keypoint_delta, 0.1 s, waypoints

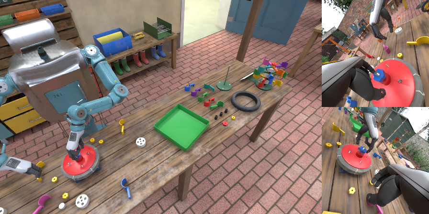R -639 793 346, 0 100 0, 99 0 -17, 30, tips 15 25 124, 24 70 125, 6 69 125. L -463 808 464, 0 100 0, 17 0 98, 31, tips 16 -19 124, 15 -86 125, 6 -44 74. Base. Camera 946, -3 72 69, 100 4 0

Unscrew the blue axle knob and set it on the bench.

R501499502496500500505500498t500497501i500501500m500501500 L500500469499500496501500508t499501500i500513500m500500500 B500501501
